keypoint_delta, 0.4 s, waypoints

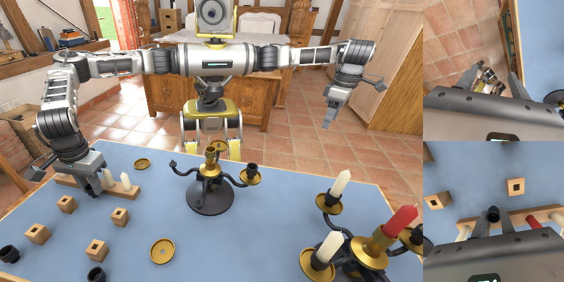R -323 428 362, 0 100 0, -98 0 18, 26. L 395 322 569, 0 100 0, -67 0 -74, 67. Base. Camera 488, 1 59 81, 100 -1 0

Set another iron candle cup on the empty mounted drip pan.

R533395500490499515509499485 L500500500 B500500500
